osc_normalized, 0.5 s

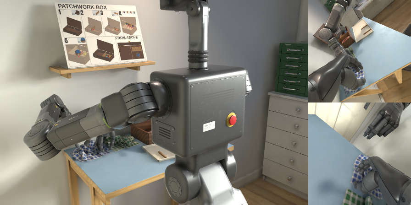R 551 86 27, 0 7 -100, -2 100 7, 30, tips 15 24 124, 24 69 126, 7 69 125, -10 40 66, -21 39 59. L 491 230 112, 0 0 -100, 0 100 0, 26, tips 15 -26 125, 24 -67 126, 6 -68 126, -10 -40 66, -22 -39 60. Base. Camera -631 630 604, 79 -56 -26, -59 -81 -2

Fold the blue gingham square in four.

[0.000, -0.002, -0.047, 0.000, 0.000, 0.000, 0.38, 0.000, 0.000, 0.000, 0.000, 0.000, 0.000, 0.000, 0.000, 0.000, 0.000, 0.000, 0.000, 0.000, 0.000, 0.000, 0.000, 0.000, 0.000, 0.000, 0.000, 0.000, 0.45, 0.000, 0.000, 0.000, 0.000, 0.000, 0.000, 0.000, 0.000, 0.000, 0.000, 0.000, 0.000, 0.000, 0.000, 0.000, 0.000, 0.000, 0.000]
